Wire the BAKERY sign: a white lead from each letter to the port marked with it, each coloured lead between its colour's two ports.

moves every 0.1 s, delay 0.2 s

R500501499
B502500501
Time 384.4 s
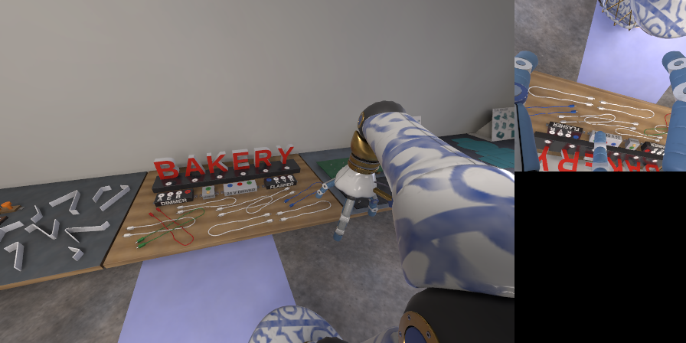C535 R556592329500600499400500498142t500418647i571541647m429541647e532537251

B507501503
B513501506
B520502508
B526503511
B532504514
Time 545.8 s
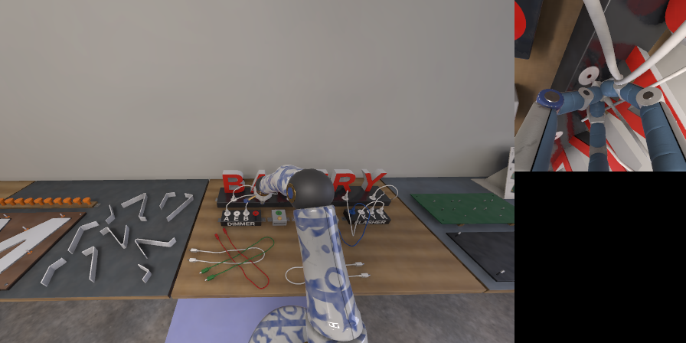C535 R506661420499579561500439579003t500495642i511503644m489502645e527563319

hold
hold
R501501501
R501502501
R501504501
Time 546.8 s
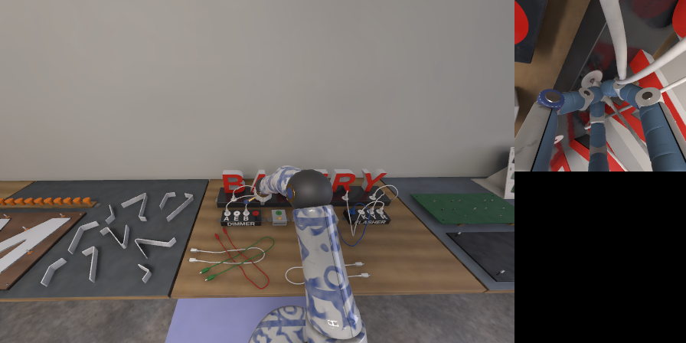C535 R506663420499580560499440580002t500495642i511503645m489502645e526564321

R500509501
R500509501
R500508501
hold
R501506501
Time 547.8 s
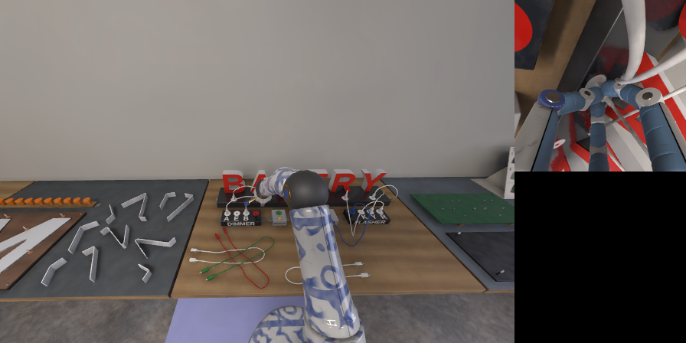C535 R506665421499579561499439579002t500496641i511503645m489502645e525565322

hold
hold
R500504501
R501501501500501500500t500503499i482492489m518493489
R501500500t500492503i496500497m504501497
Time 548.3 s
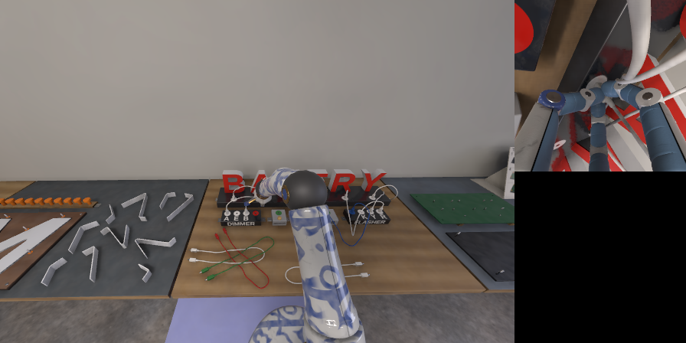C535 R506665420499579561499439579001t500497641i511503645m489503645e525565322

Rt500484505i505507501m494507501
R500500500t500483505i507508502m493508502
Ri507508502m493508502
Rt500496501i506506501m496504501
R500501500t500497501m499501500
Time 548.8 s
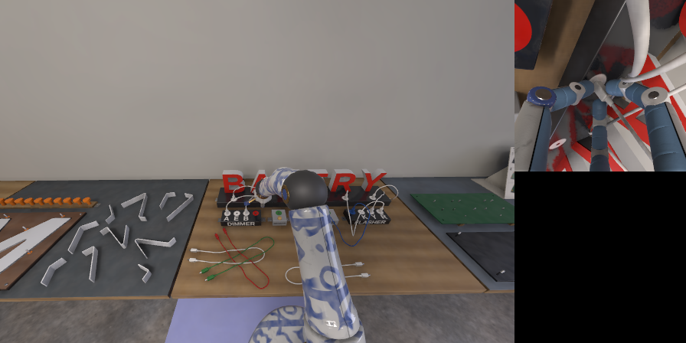C535 R506664420500579561500439579022t500481646i517510647m483510646e524564321

R500500499
R500498498t500497501i501500500
R500494495i500499500
R500491492i499498500
R500485488t500501500i498497500
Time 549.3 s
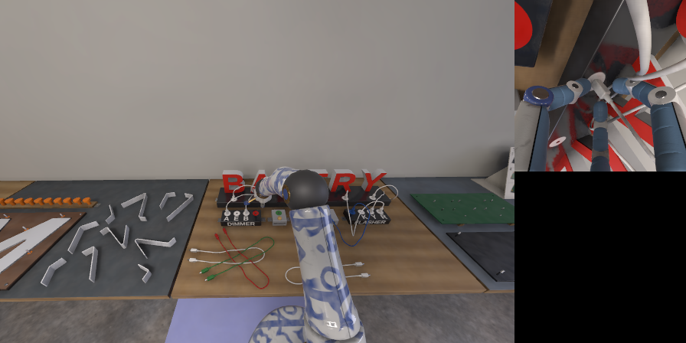C535 R506663419500579561500439579028t500478647i520513647m482511647e525563319

R500479485
R501471479
R501464473499501500500
R497460466493505500500
R492462459486510501500
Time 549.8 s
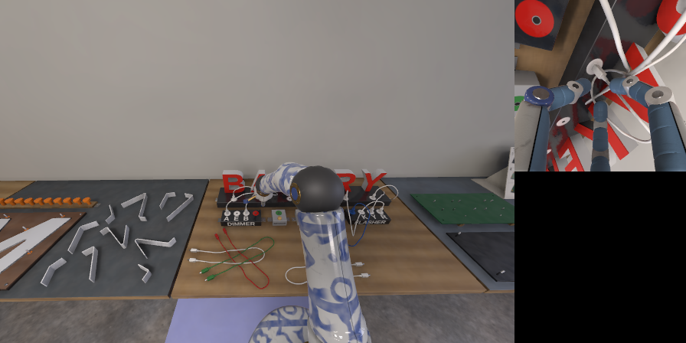C535 R506649410500579561500439579026t500479647i518510647m482511647e528553308

R484474452479515503500
R476487448473519504500e500498496
R473496449471521506500e498505507
R474500452470522509500
R476503454471522511500
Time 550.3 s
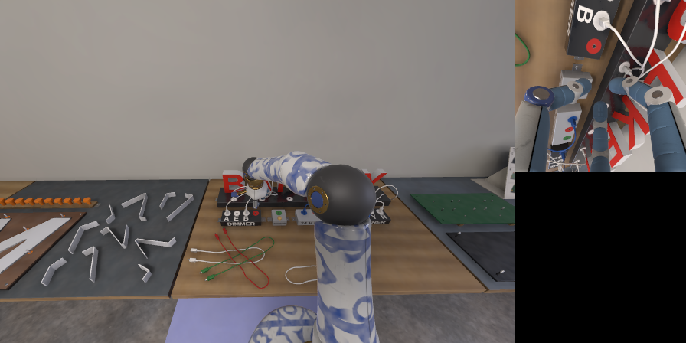C535 R499638387507594533523467591026t500479647i518510647m482511647e531548300

R477506456471522513500
R478510457473522516500
R479512458474523518500
R479517457476523520500
R479522456478522522500
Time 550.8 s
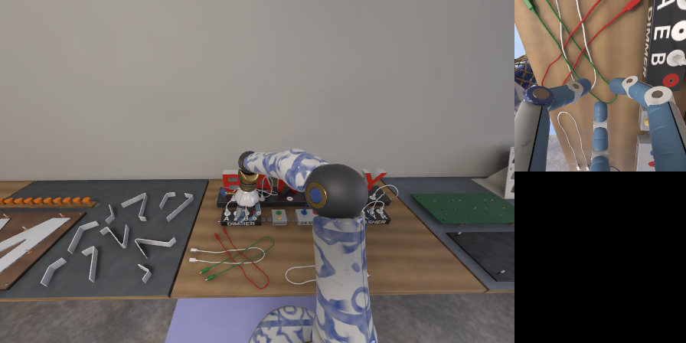C535 R485640360484597481561525575026t500479647i518510647m482511647e533551305

R479528455480522523500
R478533455482521524500
R479539463486518521500e529516519
R482542472490514517500e529525528
R488534484494508510500e519523525
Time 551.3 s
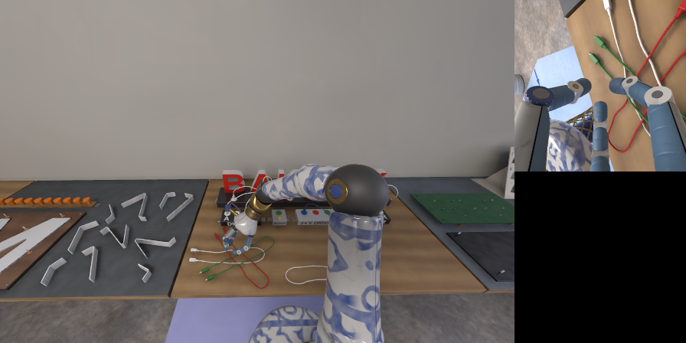C535 R473652339443575467565566538026t500479647i518510647m482511647e541552307

R493523493e508516516
R496512497e502507507
R498505499500501500500e501501502
hold
hold
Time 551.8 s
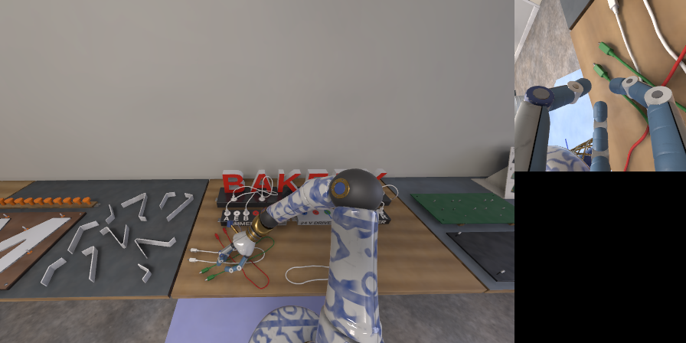C535 R468664332431565468559576527026t500479647i518510647m482511647e549561317

R496504498
R490507495
R483512491500499500500
R478516489
R479517490501499500500
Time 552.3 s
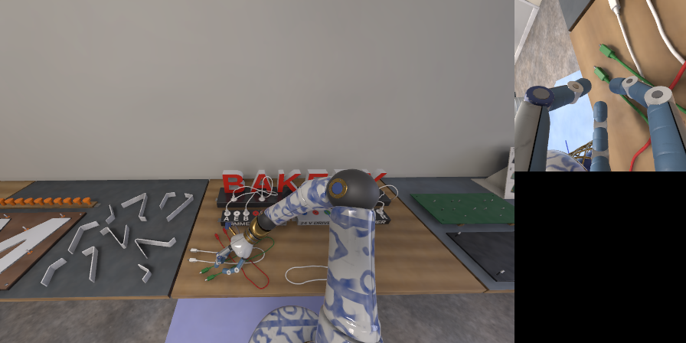C535 R465666331431565468560576527026t500479647i518510647m482511647e548562318

R484516492
R490513495
R494510497
R497507499
R499505499
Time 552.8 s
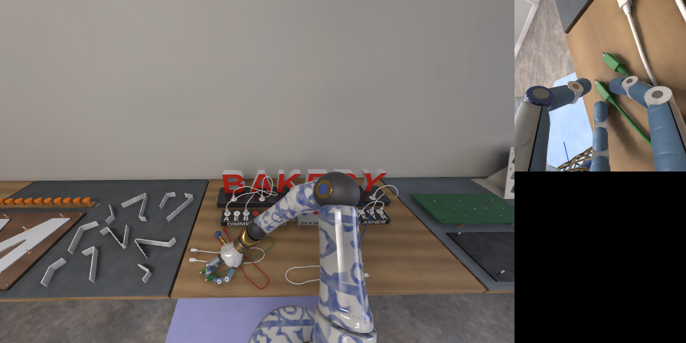C535 R456674327432566468559576528026t500479647i518510647m482511647e544568325

Ri499500500
hold
Ri499502500
hold
Rt500503500i497500500m502501501
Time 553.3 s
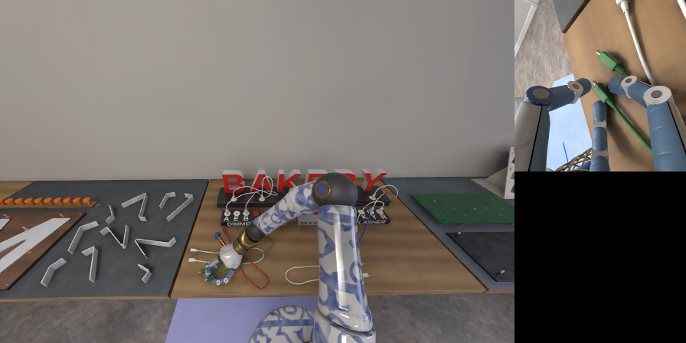C535 R456675327432566468559575528024t500479647i518509646m483509646e544570326

R499502500t500506500i496499501m504499501
hold
Rt500506500i496498500m505498500
Rt500502499i497499499m503499499
Rt500505498i492497497m507497497
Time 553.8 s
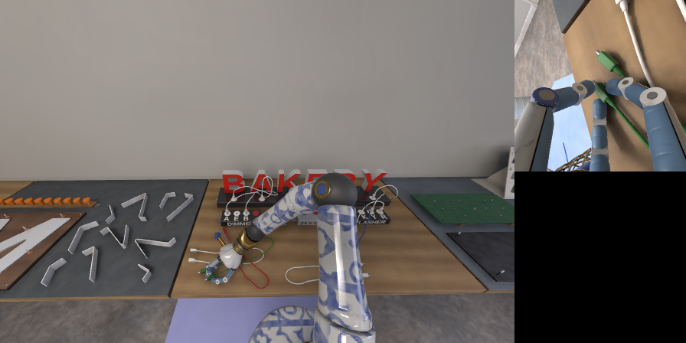C535 R456675327432566468559575528015t500485647i514507647m486507647e544570326

Rt500508496i489494494m511495494
Rm510495495
R500502500i490496495
hold
hold
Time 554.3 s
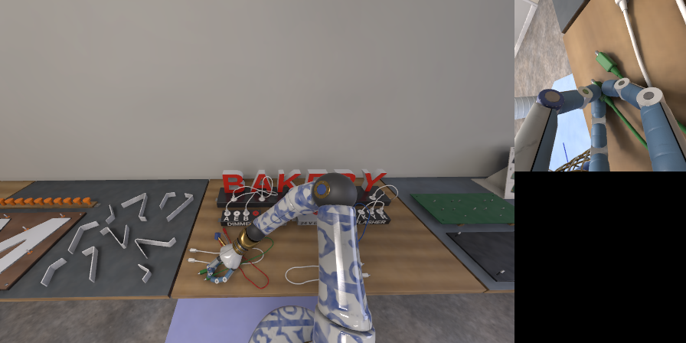C535 R456675327432566468559575528006t500493644i512504645m488504645e544570326

R500499499
R500497499
R500493500
R500489500
R500482500
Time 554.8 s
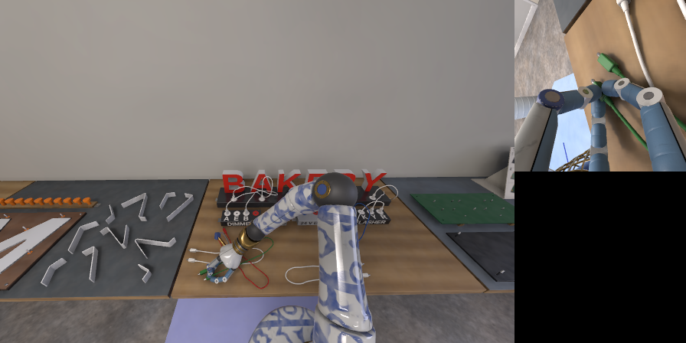C535 R456674327432566468559575528005t500493644i512504645m488504645e544570325

R500478500
R500479500
R500485500
R500492500
hold
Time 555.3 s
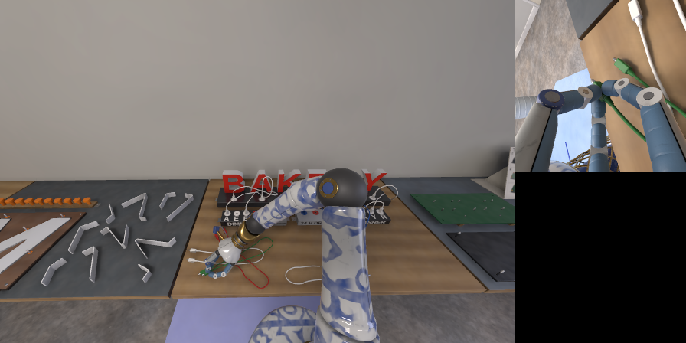C535 R456664327432566468559575529005t500493644i512504645m488504645e543562319

hold
hold
R504495504501500498500t500506497i485494492m515494492
R509488510502500496500t500510494i480491487m520491487
R518478519504499491500t500510494i479491487
R526470528507499485500m520492487
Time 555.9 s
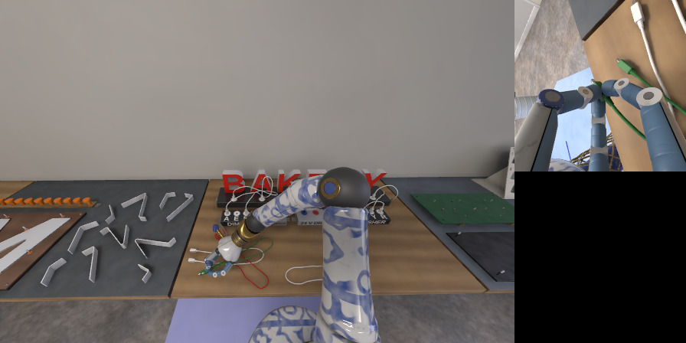C535 R457661328433567469561574529004t500494643i512503645m489503645e542558314

R532468536510499480500
R536470540512498476500m521492487
R539475544513498472500
R540479546515498470500
R541484547516498468500
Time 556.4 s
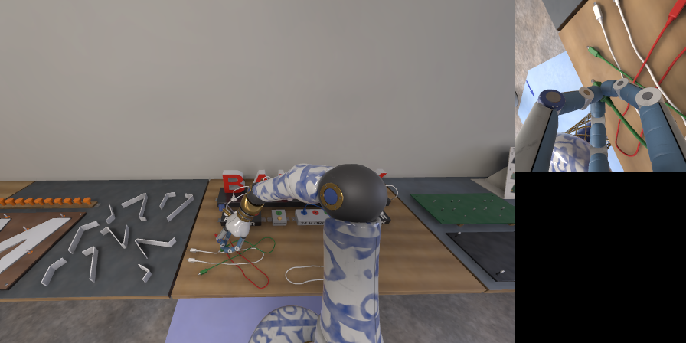C535 R471648343454586478577551539003t500495643i511503645m489503645e535548301

R541488548517498468500i479492487
R541491548518498468500
R542494548517498469500m521493487
R542497548517498471500
R543502548516498473500e486513517
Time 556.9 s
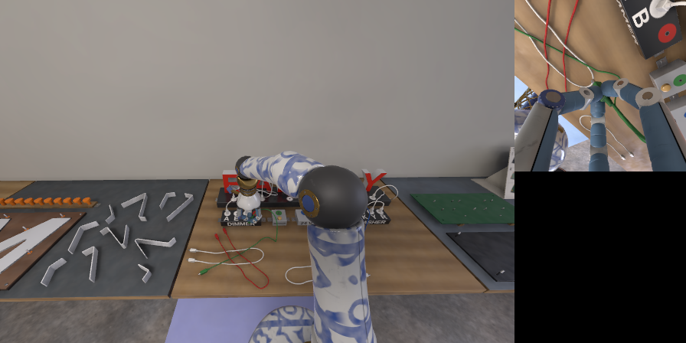C535 R494640367507600503587492548003t500495643i511503645m489503645e526547299

R541511545514498476500i479493487
R539522541512498480500
R529533530508499487500t500508496
R520539518504499494500
R513536509502499497500
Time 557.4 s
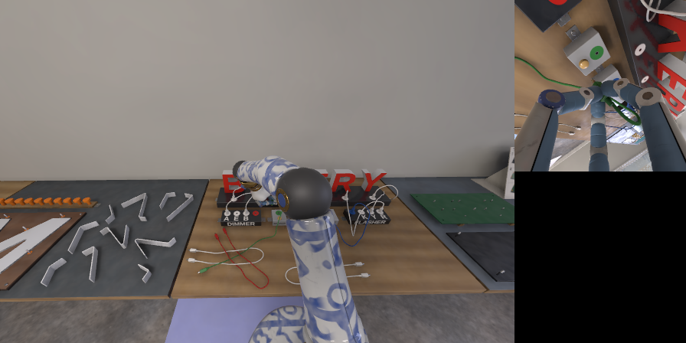C535 R517643392548584527572445542003t500495643i511503645m489503645e519555309

R508529505
R504519502
R503511501
R501505500
hold
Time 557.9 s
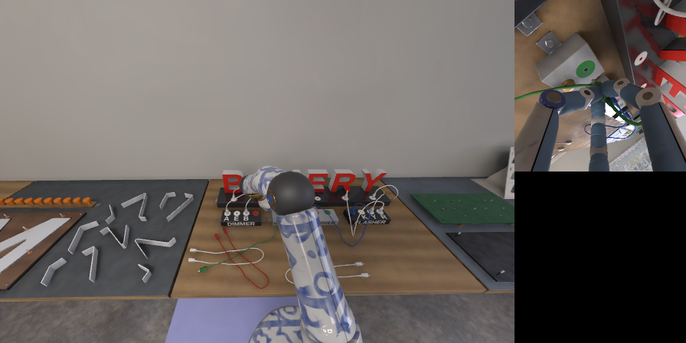C535 R524658397553579530568439541003t500495643i511503645m489503645e516562316

hold
R500501500
hold
hold
hold
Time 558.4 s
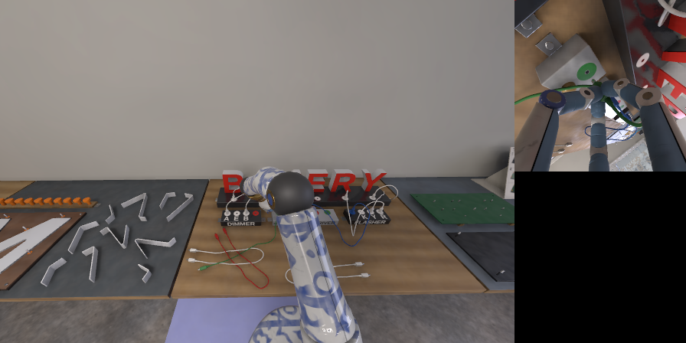C535 R524659397553579530568439541003t500495643i511503645m489503645e516562317

hold
R501504500500500501500
R501507500500500502500t500510493i475491483m525492483
R502509500500500502500t500511493i474491483m526491483
R501509500500500502500i474491482m526491482
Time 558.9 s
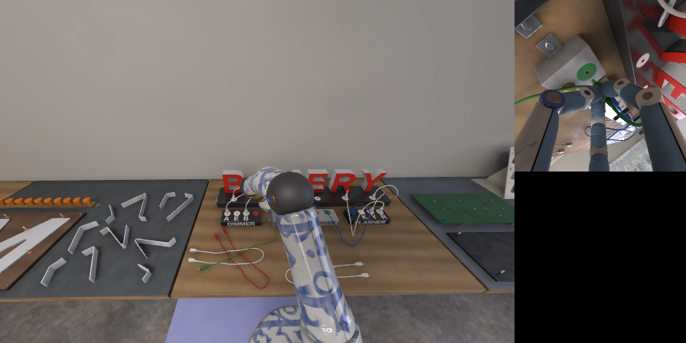C535 R524660397553580530568439541003t500495643i511503645m489503645e516563317

R501506500
hold
hold
hold
R501502500
R501503500t500510494i473491482m527491482
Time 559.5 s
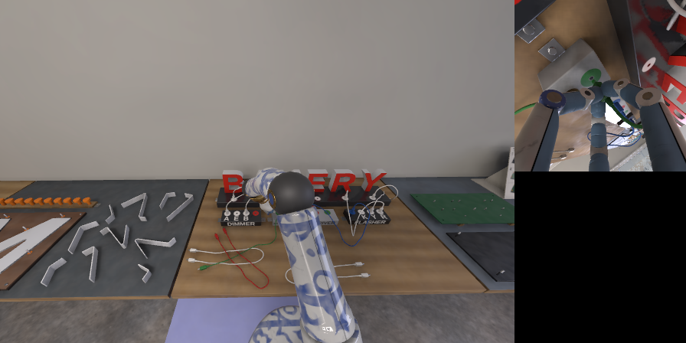C535 R525663397550581530570441541002t500496642i511503645m489503645e516563318

R501505500
R500506500
R500507500
R500507500
R500508500t500509495
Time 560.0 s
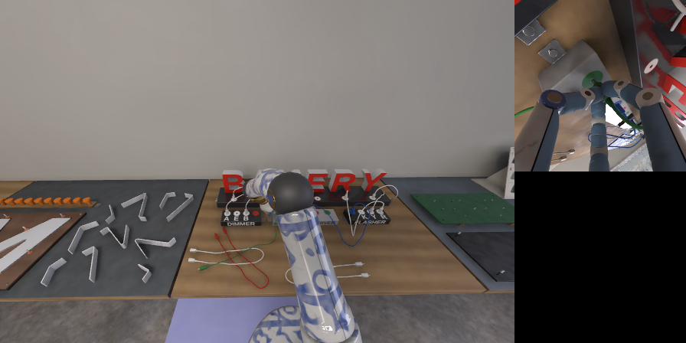C535 R525664398551581530570441541002t500496642i511504645m489504645e516564318

R500510500t500508495m526491482
R501511500
R501512500
R502513501t500509494i476488483m524487483
R502513501
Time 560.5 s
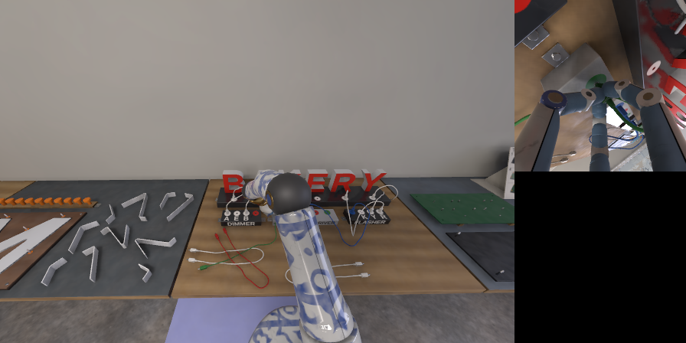C535 R524666398551581531570441540001t500498641i511505645m489505645e515565319

R503512501
R502501501
hold
R502502502
hold
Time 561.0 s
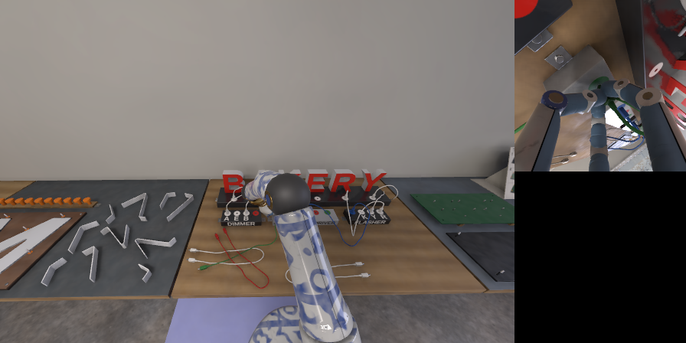C535 R524666397550581530570441541000t500500640i511503645m489503645e515565319

hold
hold
R503502501t500505497i483492490m517492490
R503501501t500501499i496498498m504498498
R502500501t500499500i501500500m499500500
R502499501499500501500t500499500i501501500m499501500
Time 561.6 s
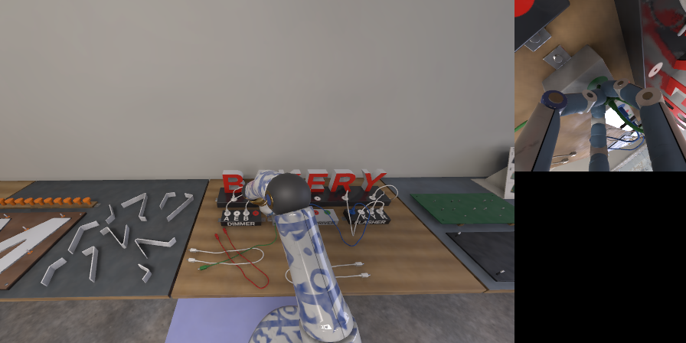C535 R524666397550581530570441541000t500499640i511503645m489503645e515565319

R503494502496500507500t500498500i501501499m499501499
R505489503492500513500t500497500i501502499m499501499
R506488503490500516500t500496500i502502499m498502499
R505491504489500517500i502502500m498502500
R505493504489500518500i501500500m499501500
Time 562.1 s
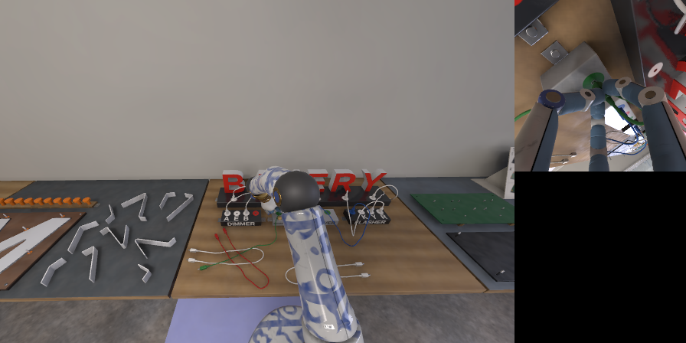C535 R526663398540588524576453545006t500496640i514504645m486504645e524563319

R505494504490500517500t500495503i500501501m500501501
R504497502494500511500t500492505i500502502m500502502
R501500501t500491505i501503501m499503501
Rt500492504i501503501m499502501
hold
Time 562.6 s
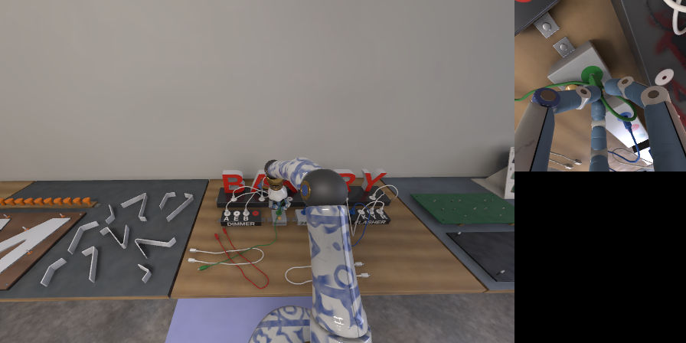C535 R527660399517598510585480550012t500490642i515506646m485506645e535564321

Rt500497501
Rm500501500
R501501500499500501500t500504500i496498500m504499500
R504503499498500502500
R505503499498500503500i496498500m504498500
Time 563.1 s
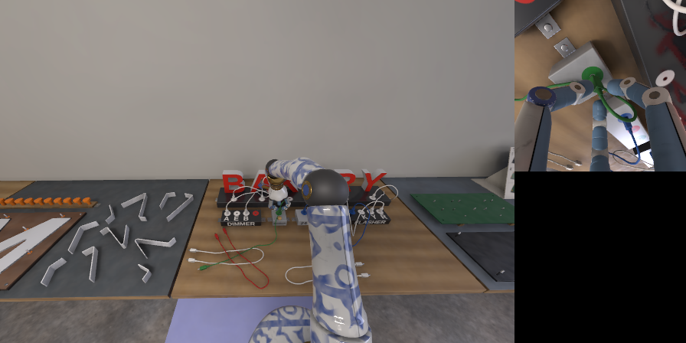C535 R527660399516598509585482550019t500483646i515509647m485509646e536565322

Rt500504500i496498500m504498500
R501502500t500504500i496498500m504498500
Rt500499500i496498500m504498500
R499502500i496497500m504497500
R498502499i500499500m504497500
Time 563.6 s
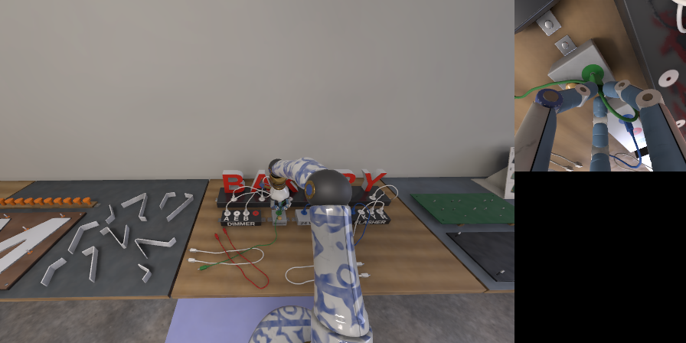C535 R528661399513599508585485550008t500489646i510506647m490506647e538565322

R496503499m504497500
R495503499t500505498i494496496m505497496
R496504499t500510496i487493493m511494493
R498506499t500513494i481490489m515491489
Ri483491489m514492490
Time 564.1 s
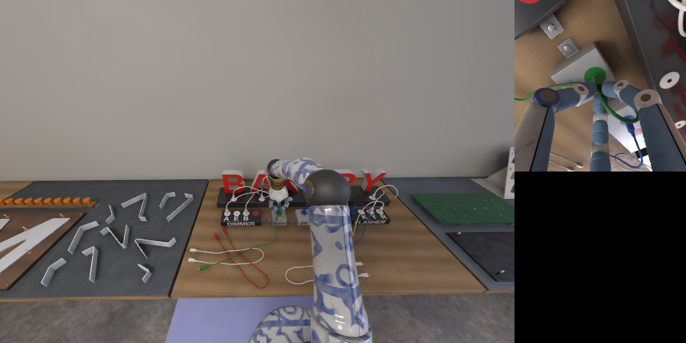C535 R526661399514599508585484550004t500488646i509505647m494504646e537565322

hold
hold
R499508499t500511494i481490488m516490489
R499511499t500512494i480489487m517490488
R499513499
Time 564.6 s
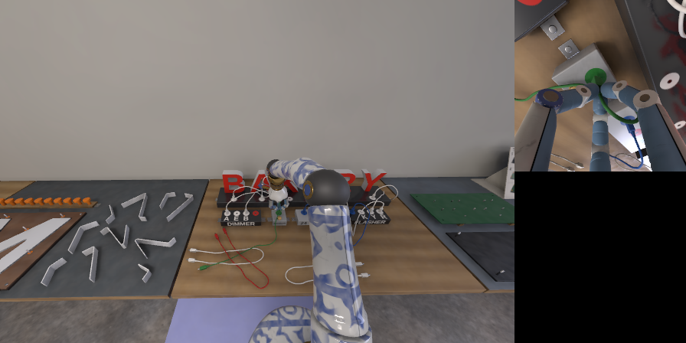C535 R526661399514599508585484550002t500490645i509504646m494504646e537565322

R499514499
hold
hold
R500505500t500508495i483490488m515491489
R500501500500500500500t500500498i493496494m505497495
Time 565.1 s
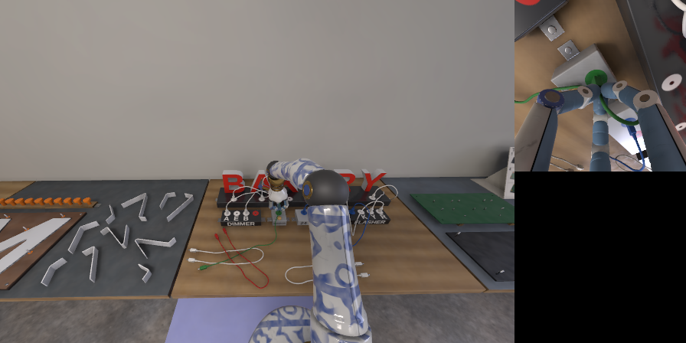C535 R526662399514599508585484550001t500492644i508505646m494504646e536565323

R500500500t500491501i505503499m493504499
Rt500488502i509506500m489506501
R500499500t500489503i510506501m487507502
Rt500494502m492504502
Rt500499501i503502501
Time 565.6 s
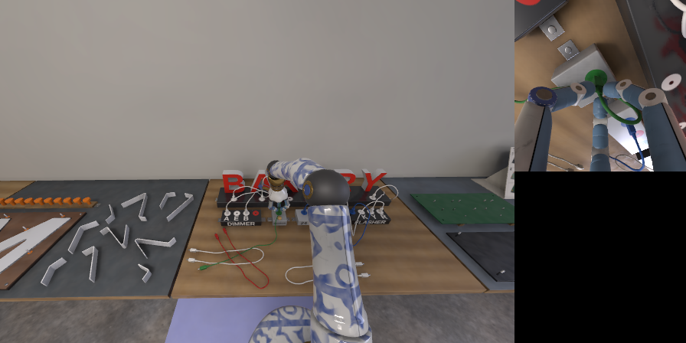C535 R526661399514599508585484550020t500481646i515509646m485509646e536565322

R500500500
R500499499
R499496499
R499492499
R498487499
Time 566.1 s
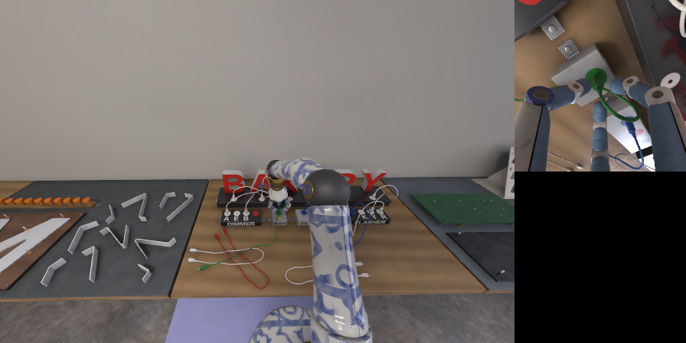C535 R526660398514599508585484550026t500480647i518511647m482510646e536564322

R497479498
R495472497499501500500
R490463493498505503500e502490490
R483459488496512507500
R470468478495521513500
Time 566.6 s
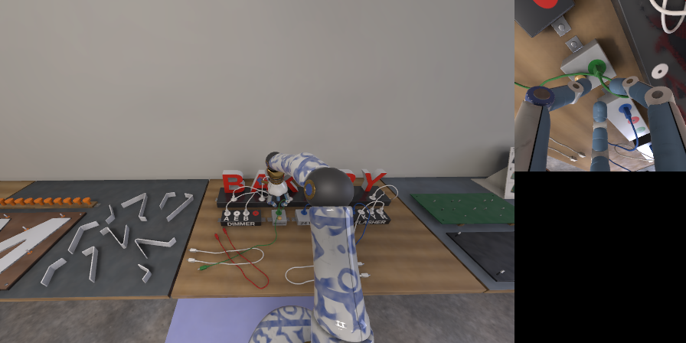C535 R524647397512599507587486548025t500480647i518511647m482510646e536560318

R458483469494527518500
R454493465495531521500
R456499466496532522500
R457503467499533523500
R458505467502533523500
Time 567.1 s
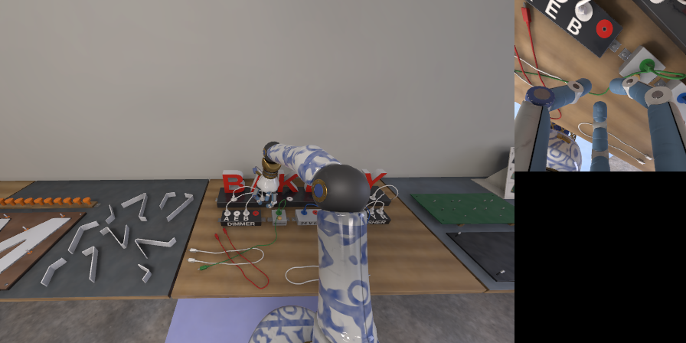C535 R505638384487599500599513508025t500480647i518511647m482510646e536554310

R459505467505533523500
R459507467507532522500
R460509468509530519500
R461511470510528517500
R467515474509524513500e510497492
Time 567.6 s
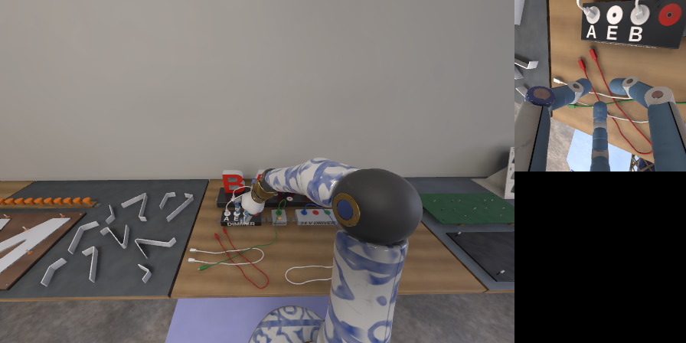C535 R482639368456586525575551458025t500480647i518511647m482510646e536543290

R478519480506518508500
R483517486505513505500
R482514487506512505500e524519540
R479514487507511506500e506519538
R481524492506509506500e491524543
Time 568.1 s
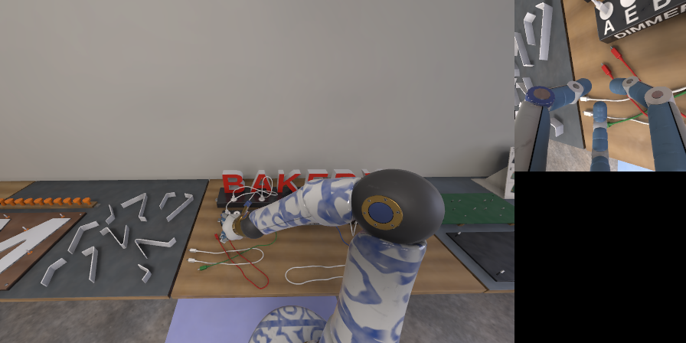C535 R468646357456573552548568445025t500480647i518511647m482510646e543543291

R485541499504507504500
R490544502
R495533503
R499518501
hold
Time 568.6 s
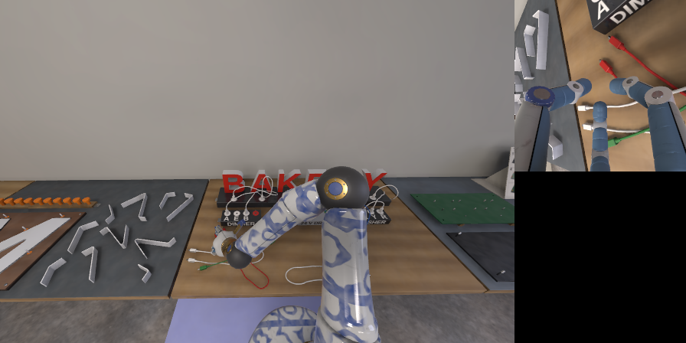C535 R460662355459566563536575444025t500480647i518511647m482510646e541559316

hold
hold
R499501501
R497504506500501500500
R495507511
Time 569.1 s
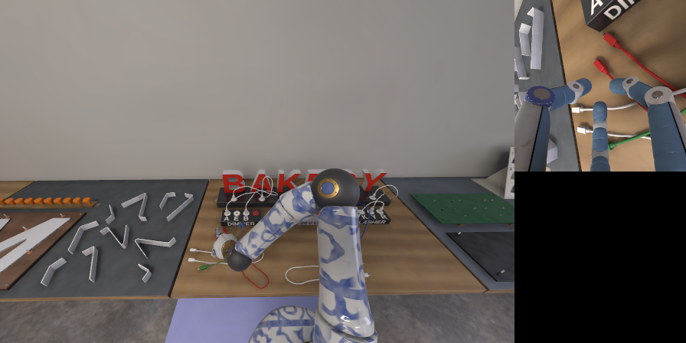C535 R460665356459566563536575445025t500480647i518511647m482510646e540563321

R491511518
R489515523501500500500
R488517522
R491516518
R494513511500501500500
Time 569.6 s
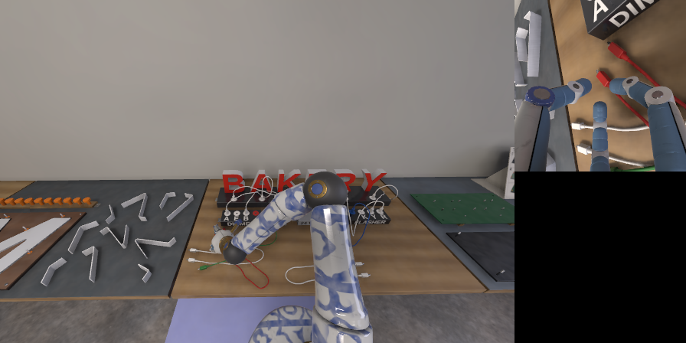C535 R456670364460566564536575445025t500480647i518511647m482510646e538569325

R497510506
R498507503
R499505502
hold
hold
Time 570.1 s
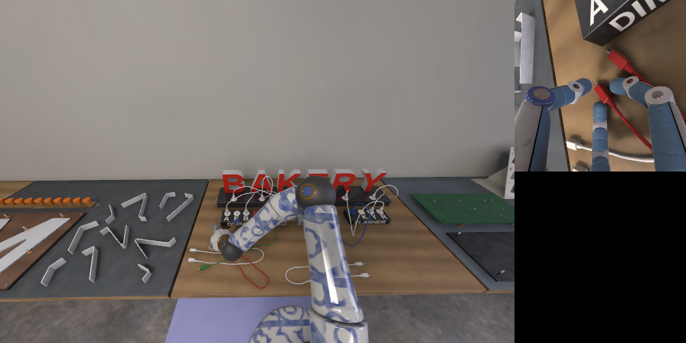C535 R453675369460566564535575445025t500480647i518510646m482510646e535576330

Rm500501500
hold
Rt500504499i498500500m502500500
R500502500t500506499i496499500m504499500
R500503500
Rt500504500i496498500m504499500
Rt500503500i496499500m504499500
R500502501i496499501m504499501
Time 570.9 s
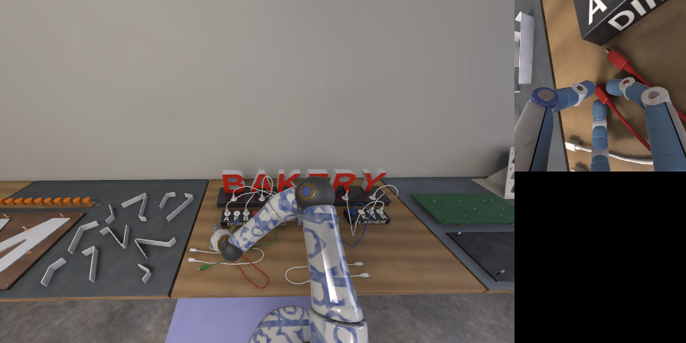C535 R453675369460566564535575445016t500485646i515508646m485508646e535576331

Rt500501500i499500500m501500500
R500500500t500503498i495498497m504498497
R500497500t500506497i491496495m508496495
R500493500
R500488500i492497496
